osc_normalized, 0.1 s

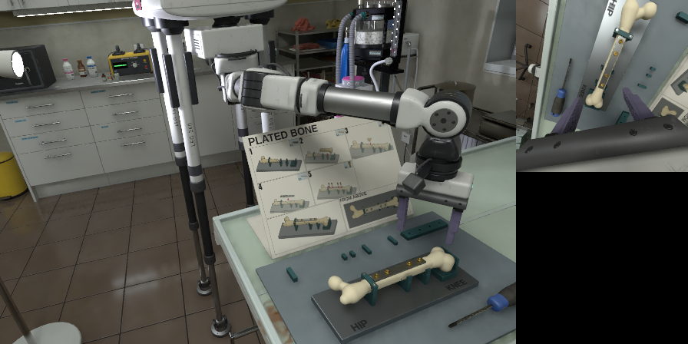R 909 82 149, 0 0 -100, -87 -50 0, 73. Base. Camera 1256 -398 552, -82 35 -45, 43 90 -7

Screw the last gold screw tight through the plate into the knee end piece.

[0.003, 0.000, -0.068, 0.002, -0.002, 0.196, 0.41, 0.000, 0.000, 0.000]
